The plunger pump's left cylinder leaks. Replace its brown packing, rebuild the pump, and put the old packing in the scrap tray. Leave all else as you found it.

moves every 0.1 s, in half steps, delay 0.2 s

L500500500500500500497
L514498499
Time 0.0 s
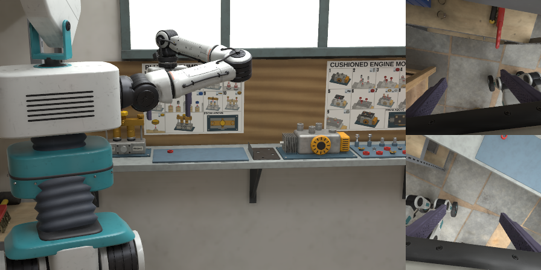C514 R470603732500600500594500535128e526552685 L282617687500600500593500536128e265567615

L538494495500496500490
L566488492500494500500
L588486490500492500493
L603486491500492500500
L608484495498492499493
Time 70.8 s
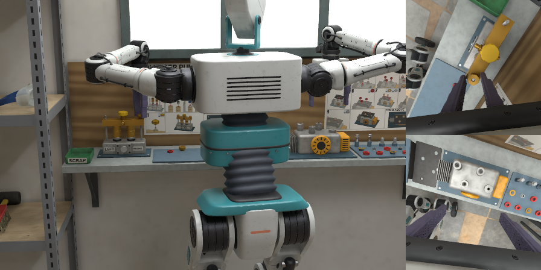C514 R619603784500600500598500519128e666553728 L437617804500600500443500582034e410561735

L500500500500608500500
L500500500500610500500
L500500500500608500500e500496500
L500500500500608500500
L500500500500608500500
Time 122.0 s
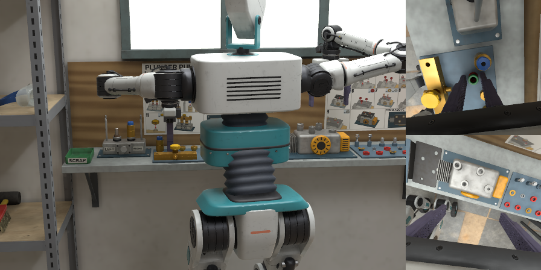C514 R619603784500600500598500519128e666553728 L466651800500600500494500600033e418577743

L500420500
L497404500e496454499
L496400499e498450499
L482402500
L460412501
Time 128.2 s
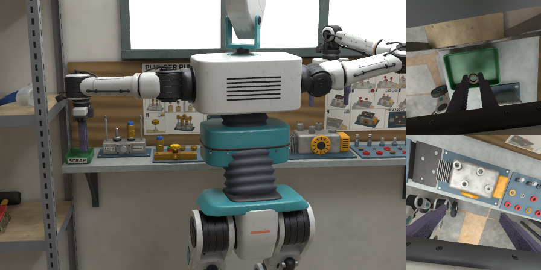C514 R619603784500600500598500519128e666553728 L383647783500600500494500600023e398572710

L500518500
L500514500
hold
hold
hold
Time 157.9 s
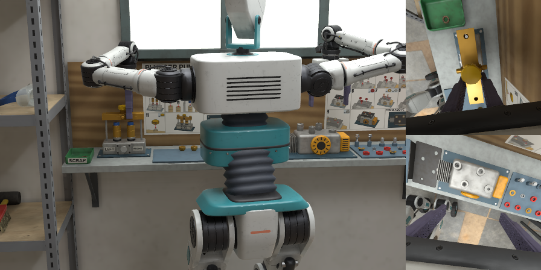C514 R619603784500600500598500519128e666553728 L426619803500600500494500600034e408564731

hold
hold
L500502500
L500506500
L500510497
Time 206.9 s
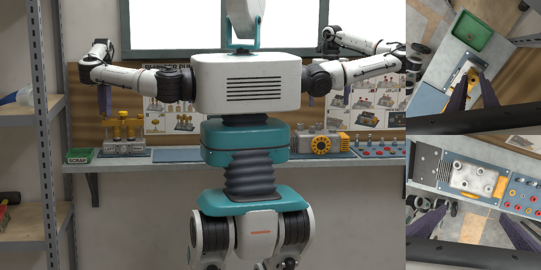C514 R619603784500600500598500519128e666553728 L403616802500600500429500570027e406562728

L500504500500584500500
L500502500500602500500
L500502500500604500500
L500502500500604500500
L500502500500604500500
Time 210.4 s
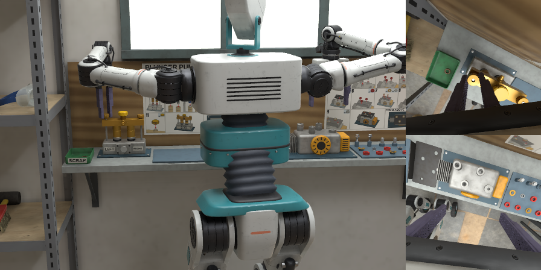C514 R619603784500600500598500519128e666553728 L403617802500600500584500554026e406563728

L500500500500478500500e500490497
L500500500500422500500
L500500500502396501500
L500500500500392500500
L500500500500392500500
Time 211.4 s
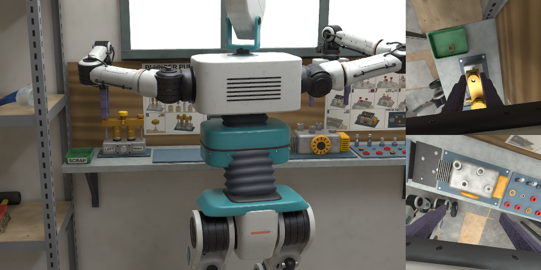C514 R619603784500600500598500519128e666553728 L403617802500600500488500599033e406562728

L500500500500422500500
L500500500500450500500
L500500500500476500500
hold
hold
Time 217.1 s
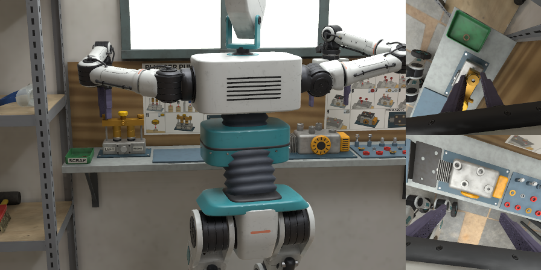C514 R619603784500600500598500519128e666553728 L403618802500600500433500574034e406563728

L500500500500604500500
L500500500500608500494
L500500500500608500500
L500500500500608500500e500494503
L500500500500608500500
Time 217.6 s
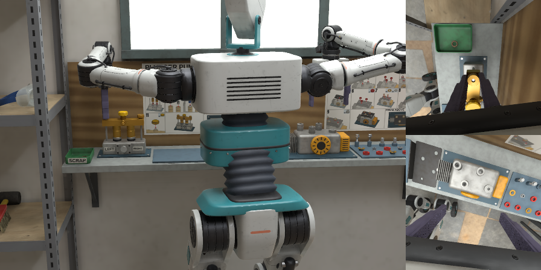C514 R619603784500600500598500519128e666553728 L403618802500600500479500598027e406563728

L500500500500606500500
L500500500500606500500
L500500500500602500510
L500500500500578500507
L500500500500550500500
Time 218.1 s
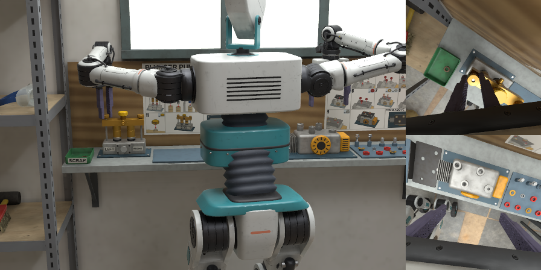C514 R619603784500600500598500519128e666553728 L403618802500600500578500562027e406563728

L500500500500524500500
hold
hold
L500500500500500500500
hold
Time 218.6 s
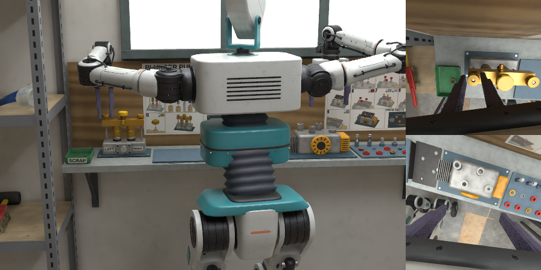C514 R619603784500600500598500519128e666553728 L403618802500600500597500525034e406563728

hold
L500500500500454500500
L500500500500410500500
L500500500500394500500
L500500500500392500500e500494497
L500500500500392500500
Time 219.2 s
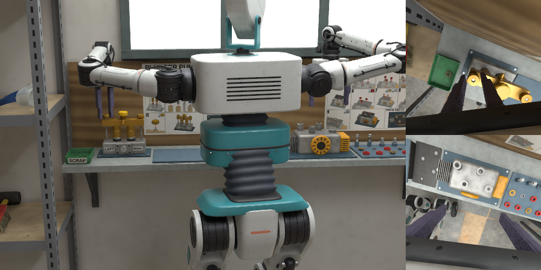C514 R619603784500600500598500519128e666553728 L403618802500600500584500555034e406563728

L500500500500394500500
L500500500500394500500
L500500500501392498500
L500500500501392498500
L500500500500398500488
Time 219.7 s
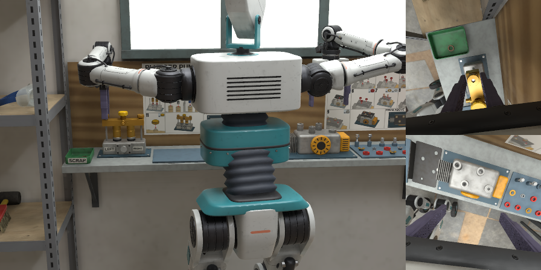C514 R619603784500600500598500519128e666553728 L403618802499600500488500599034e406562728

L500500500500422500500
L500500500500458500500
L500500500500520500500
L500500500500578500500
L500500500500604500500
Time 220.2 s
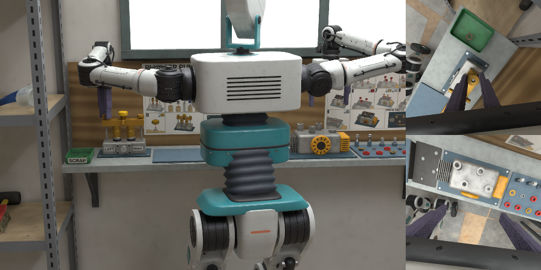C514 R619603784500600500598500519128e666553728 L403618802500600500430500572027e406563728

L500500500500608500494
L500500500500608500500e500494497
L500500500500608500500
L500500500500608500500
L500500500500608500500
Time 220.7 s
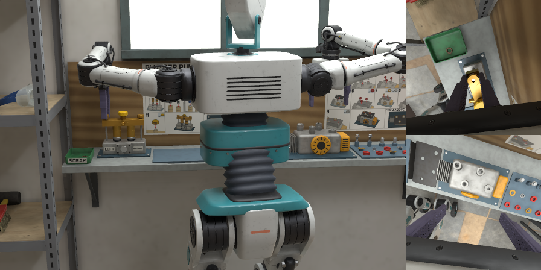C514 R619603784500600500598500519128e666553728 L403618802500600500519500598027e406563728

L500500500500608500500
L500500500500602500510
L500500500500578500507
L500500500500542500500
L500500500500478500500
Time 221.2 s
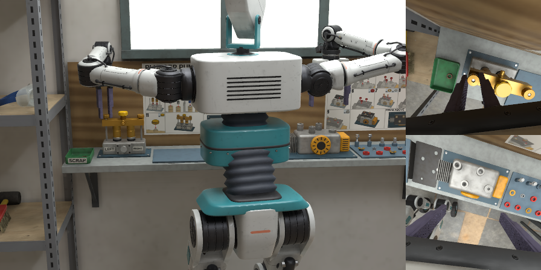C514 R619603784500600500598500519128e666553728 L403618802500600500592500540027e406563728

L500500500500422500500
L500500500500396500500
L500500500500392500500
L500500500500392500500e499494494
L500500500500392500500
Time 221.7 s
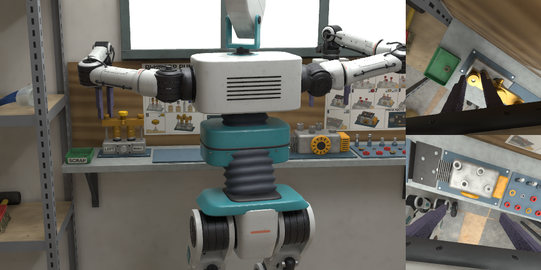C514 R619603784500600500598500519128e666553728 L402618802500600500563500577034e406563728

L500500500500392500500
L500500500500394500500
L500500500501394498500
L500500500501398498488
L500500500500422500500
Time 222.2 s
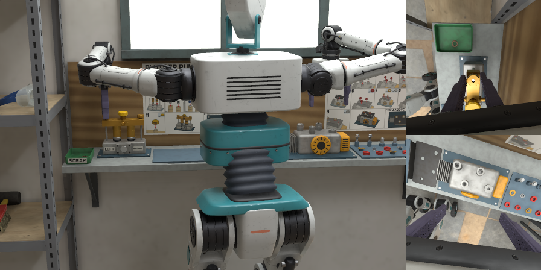C514 R619603784500600500598500519128e666553728 L403618802500600500468500595034e406562728

L500500500499458502500
L500500500500520500500
L500500500500578500500
L500502500500604500500
L500502500500608500494
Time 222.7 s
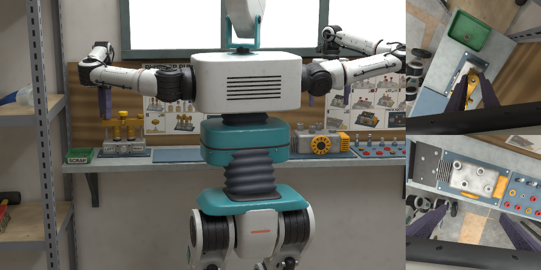C514 R619603784500600500598500519128e666553728 L403618802500600500435500576027e406563728

L500502500500608500500
L500502500500608500500
L500502500500608500500
L500502500500608500500e500494500
L500502500500608500500
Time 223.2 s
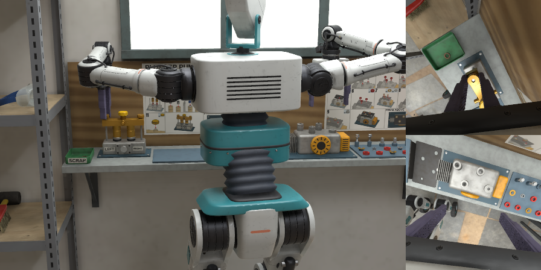C514 R619603784500600500598500519128e666553728 L402618802500600500539500592027e406563728

L500502500500602500510
L500502500500578500507
L500500500500542500500
L500500500500478500500
L500500500500422500500
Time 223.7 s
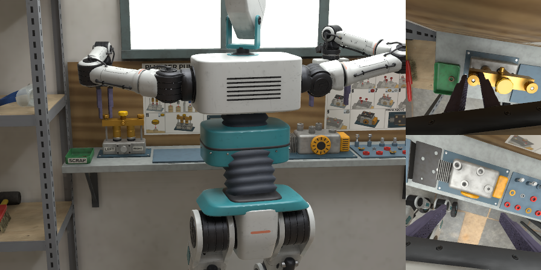C514 R619603784500600500598500519128e666553728 L403618802500600500594500535027e406563728

L500500500500396500500
L500500500500392500500
L500500500500392500500
L500500500500392500500
L500500500500392500500e500494497
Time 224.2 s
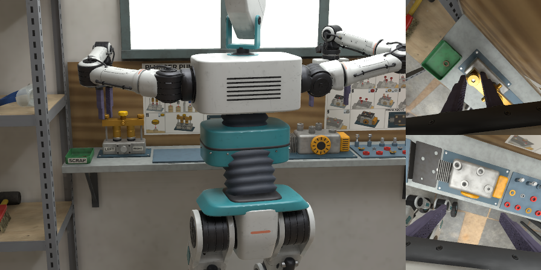C514 R619603784500600500598500519128e666553728 L403618802500600500555500583034e406563728

L500500500500394500500
L500500500500394500500
L500500500500398500488
L500500500502422501500
L500500500502450501500
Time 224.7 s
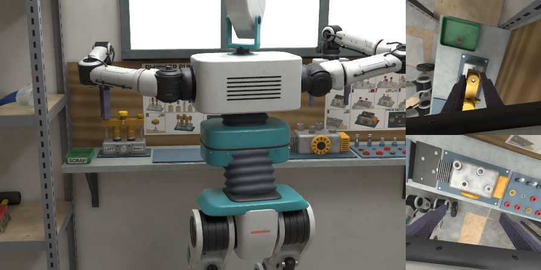C514 R619603784500600500598500519128e666553728 L403618802500600499450501587034e406562728

L500500500500476500500
hold
hold
L500500500501500498495
hold
hold
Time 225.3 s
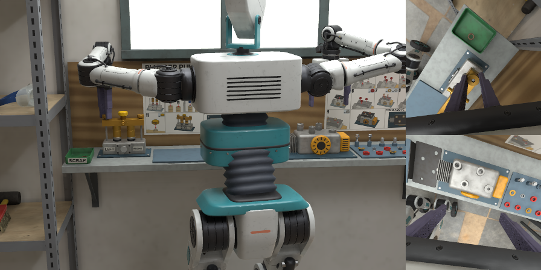C514 R619603784500600500598500519128e666553728 L403618802500600500425500566027e406563728

L500500500500544500500
L500500500500590500500
L500500500500606500500
L500500500500608500500
L500500500500608500500
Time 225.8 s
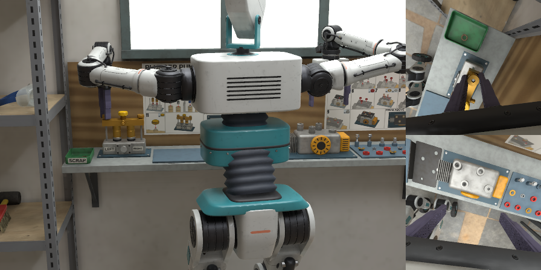C514 R619603784500600500598500519128e666553728 L403618802500600500451500587027e406563728

L500500500500608500500
L500500500500608500500
L500500500500608500500
L500500500500608500500e499492494
L500500500500602500510
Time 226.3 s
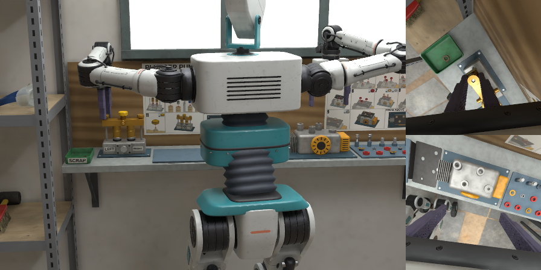C514 R619603784500600500598500519128e666553728 L403618802500600500548500588027e406563728

L500500500500578500507
L500500500500542500500
L500500500500478500500
L500500500500422500500
L500500500500396500500
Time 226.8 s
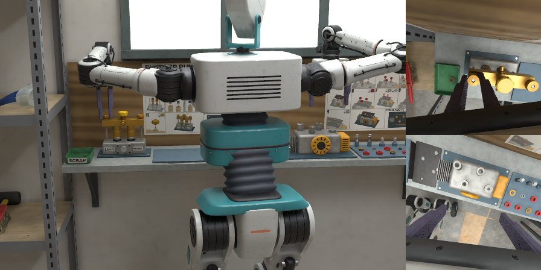C514 R619603784500600500598500519128e666553728 L403618802500600500595500531027e406562728

L500500500500392500500
L500500500500392500500
L500500500500392500500
L500500500500394500500
L500500500500394500500
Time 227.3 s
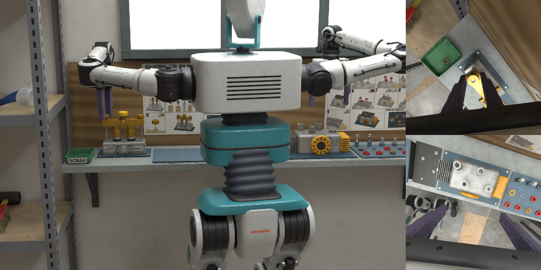C514 R619603784500600500598500519128e666553728 L403618802500600500547500588034e406563728

L500500500500392500500
L500500500500396500488e499494494
L500500500500422500500
L500500500500458500500
L500500500500522500500
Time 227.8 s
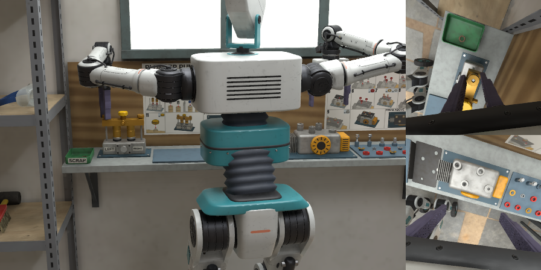C514 R619603784500600500598500519128e666553728 L403618802500600500450500587034e406563728

L500500500500578500500
L500500500500604500500
L500500500500608500500
L500500500500608500500
L500500500500608500500
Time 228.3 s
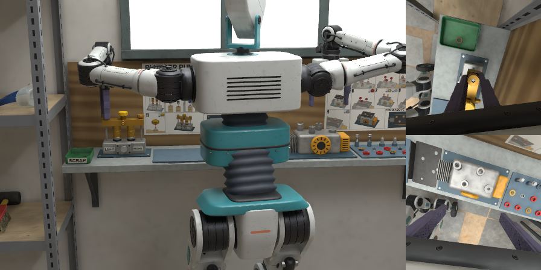C514 R619603784500600500598500519128e666553728 L403618802500600500469500595026e406563728

L500500500500608500500
L500500500500608500500
L500500500500608500500
L500500500500602500510
L500500500500578500507
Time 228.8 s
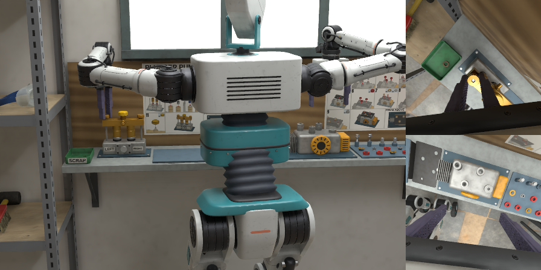C514 R619603784500600500598500519128e666553728 L403618802500600500565500576026e406563728

L500500500500542500500
L500500500500478500500
L500500500500422500500e500494497
L500500500500396500500
L500500500500392500500
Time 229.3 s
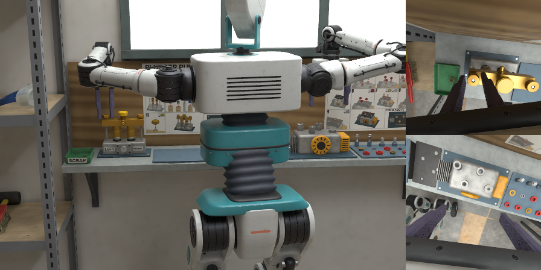C514 R619603784500600500598500519128e666553728 L403618802500600500592500538036e406563728

L500500500500392500500
L500500500500392500500
L500500500500392500500
L500500500500394500500
L500500500501394498500
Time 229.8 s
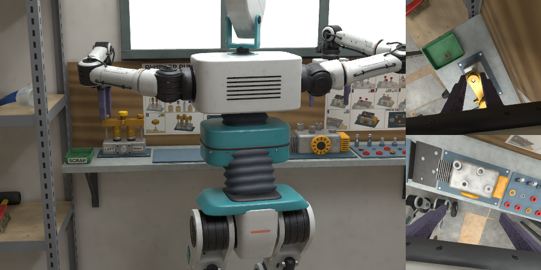C514 R619603784500600500598500519128e666553728 L403618802500600500518500598033e406563728

L500500500501398498488
L500500500500422500500
L500500500500458500500
L502500501500520500500
L500500500500578500500e499492494
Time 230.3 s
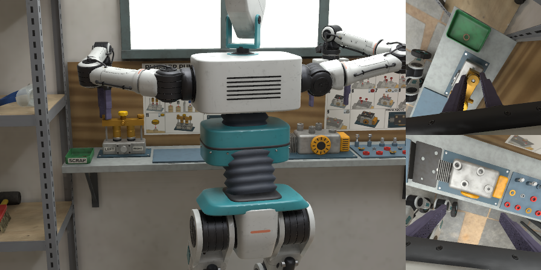C514 R619603784500600500598500519128e666553728 L402618802500600500437500577032e406563728

L500500500500604500500
L500500500500608500500
L500500500500608500500
L500500500500608500500
L500500500500608500500
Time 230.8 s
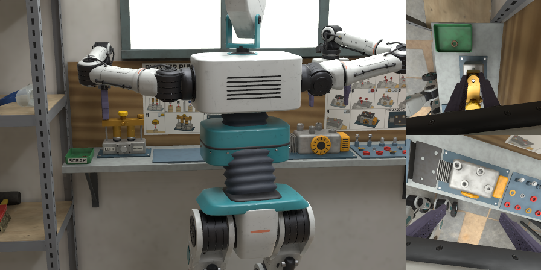C514 R619603784500600500598500519128e666553728 L403618802500600500489500599026e406562728

L500500500500608500500
L500500500500606500500
L500500500500602500510
L500500500500578500507
L500500500500550500500
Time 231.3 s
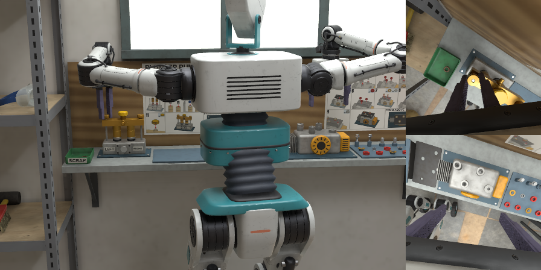C514 R619603784500600500598500519128e666553728 L403618802500600500578500562026e406563728

L500500500500524500500
hold
hold
hold
hold
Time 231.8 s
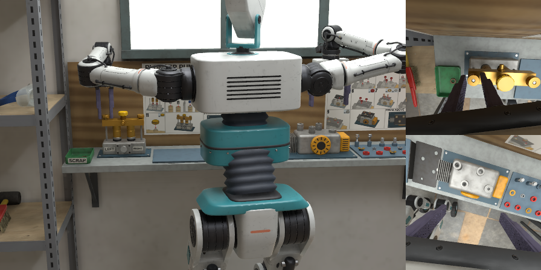C514 R619603784500600500598500519128e666553728 L403618802500600500597500524033e406563728

L500500500500456500500
L500500500500410500500
L500500500500394500500
L500500500500392500500e499494494
L500500500500392500500
L500500500500392500500
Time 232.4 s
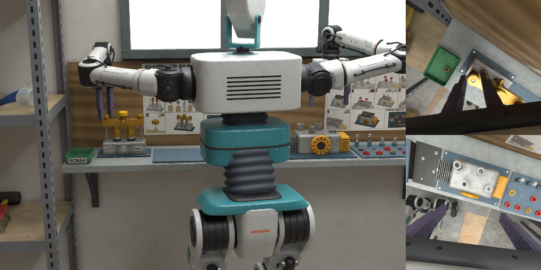C514 R619603784500600500598500519128e666553728 L403618802500600500564500577033e406563728

L500500500500392500500
L500500500500392500500
L500500500500394500500
L500500500500398500488
L500500500500422500500
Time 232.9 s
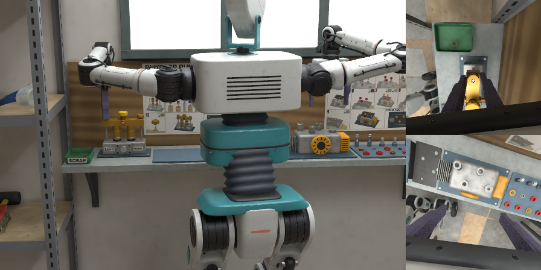C514 R619603784500600500598500519128e666553728 L403618802500600500468500595033e406563728

L500500500500458500500
L500500500500522500500
L500500500502578501500
L500500500502602501500
L500500500500608500500
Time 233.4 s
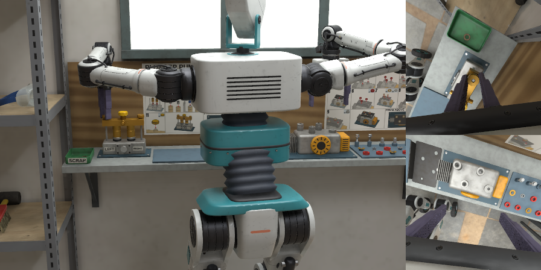C514 R619603784500600500598500519128e666553728 L403618802500600500442500582027e406563728

L500500500500608500500
L500500500500608500500
L500500500500608500500e500494500
L500500500500608500500
L500500500500606500500
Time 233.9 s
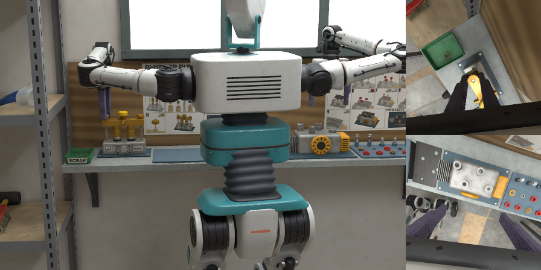C514 R619603784500600500598500519128e666553728 L403618802500600500539500592027e406563728

L500500500500602500510
L500500500500578500507
L500500500500542500500
L500500500500480500500
L500500500500422500500
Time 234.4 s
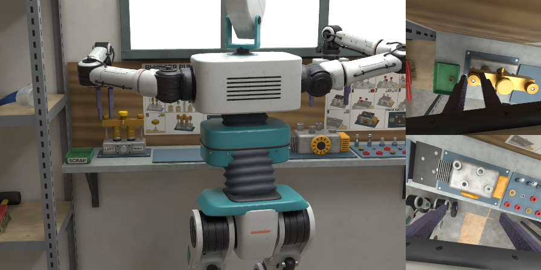C514 R619603784500600500598500519128e666553728 L403618802500600500595500532037e406563727

L500500500498396499500
L500502500498392499500
L500502500500392500500
L500500500500392500500e500494500
L500498500500392500500
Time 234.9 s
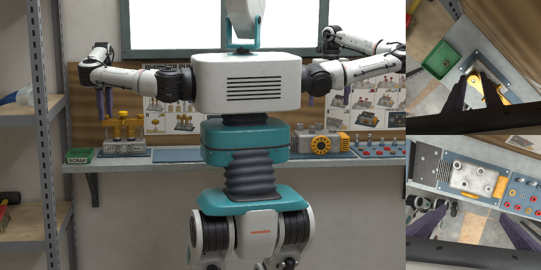C514 R619603784500600500598500519128e666553728 L402619802500600500547500588034e406563728

L500498500500394500500
L501500498500394500500
L500502500500398500488
L500500500500422500500
L500500500500458500500
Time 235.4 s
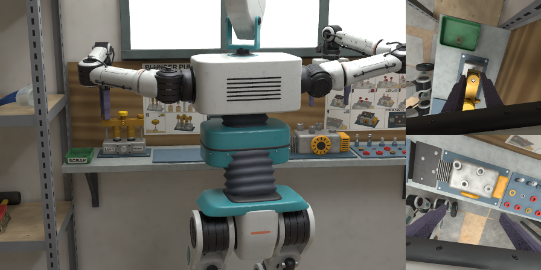C514 R619603784500600500598500519128e666553728 L403619802500600500450500587034e406563728

L500500500500520500500
L500500500500578500500
L500500500500604500500
L500500500500608500500
L500500500500608500500
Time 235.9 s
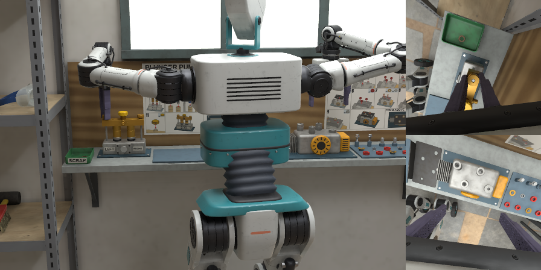C514 R619603784500600500598500519128e666553728 L403619802500600500460500592027e406563728

L500500500500608500500e500494500
L500500500500608500500
L500500500500606500500
L500500500500606500500
L500500500500604500510
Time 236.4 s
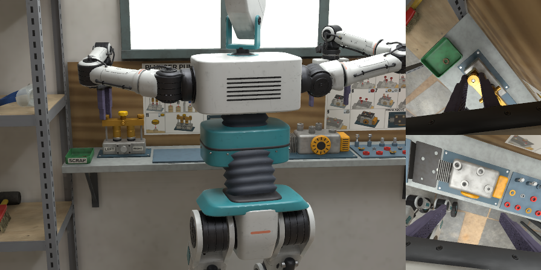C514 R619603784500600500598500519128e666553728 L403619802500600500556500583027e406563728

L500500500500580500507
L500500500500542500500
L500500500500478500500
L500500500500422500500
L500500500500396500500
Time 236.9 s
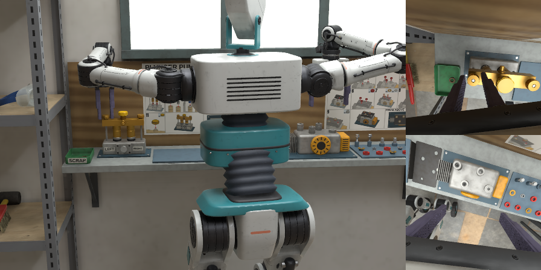C514 R619603784500600500598500519128e666553728 L403619802500600500595500532036e406563728

L500500500500392500500
L500500500500394500500e500494497
L500500500501394498500
L500500500501392498500
L500502500500392500500
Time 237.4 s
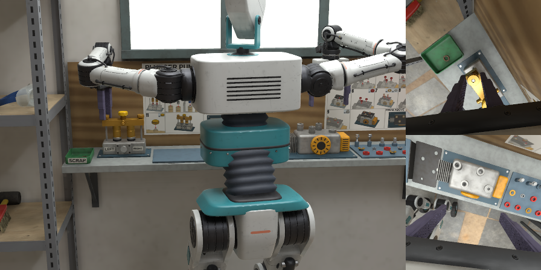C514 R619603784500600500598500519128e666553728 L403619802500600500529500596034e406563728

L500500500500392500500
L500500500500398500488
L498500499500422500500
L500500500500452500500
L500500500500476500500
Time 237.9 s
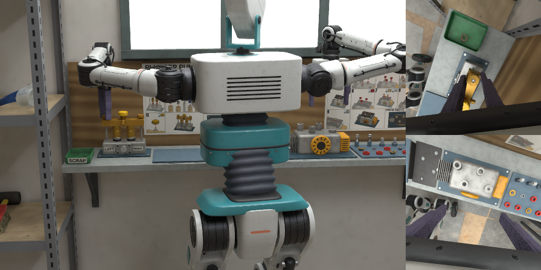C514 R619603784500600500598500519128e666553728 L403619802500600500437500578032e406563728

hold
L500500500500500500495
hold
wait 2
L500500500500534500500
L500500500500568500500
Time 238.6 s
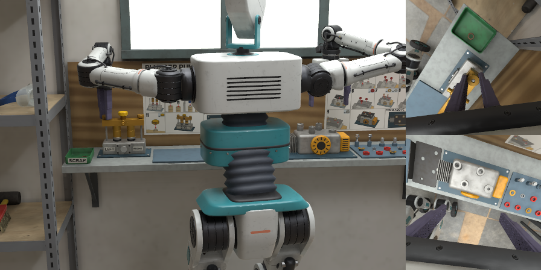C514 R619603784500600500598500519128e666553728 L403619802500600500426500567026e406563728

L500500500500578500500
L500500500500578500500
L500500500500580500500
L500500500500578500510
L500500500500562500507
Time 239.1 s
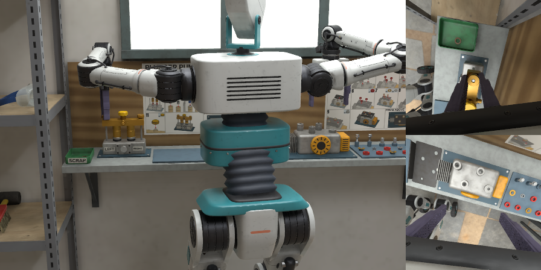C514 R619603784500600500598500519128e666553728 L403619802500600500471500596026e406563728

L500500500500542500500
L500500500500522500500
hold
hold
L500500500500500500500
